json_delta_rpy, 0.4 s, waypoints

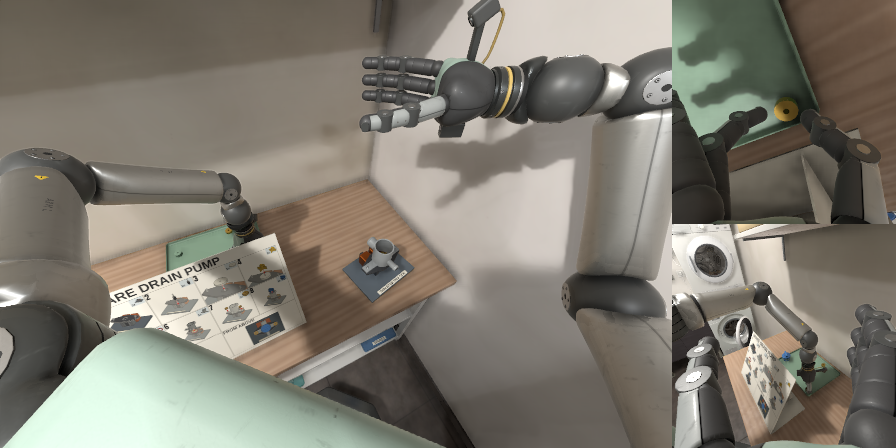R 474 88 603, -23 97 -7, 97 23 -2, 126, tips 0 -75 145, 23 74 147, 0 74 147, -23 74 147. L 472 426 36, 0 0 -100, 25 -97 0, 32, tips 0 26 145, 23 -99 132, 0 -24 147, -23 -100 131. Base. Camera 130 27 739, 62 21 -76, 32 -95 0

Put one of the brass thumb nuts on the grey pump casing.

{"right": {"position": {"x": 0.0, "y": -0.4, "z": 0.0}, "rotation": {"roll": 0.1, "pitch": 0.0, "yaw": 0.0}}, "left": {"position": {"x": -0.4, "y": 0.1, "z": -13.4}, "rotation": {"roll": 0.0, "pitch": -0.1, "yaw": 0.0}, "grip": 0.26, "thumb": {"thumb_x": 0.0, "thumb_y": 0.3, "thumb_z": 0.1}, "index": {"index_x": 0.0, "index_y": -4.8, "index_z": -4.7}, "middle": {"middle_x": 0.0, "middle_y": -0.3, "middle_z": 0.1}, "ring": {"ring_x": 0.0, "ring_y": -2.8, "ring_z": -2.8}}, "base": {"forward": 0.1, "left": 0.0, "turn_left": 0.0}}
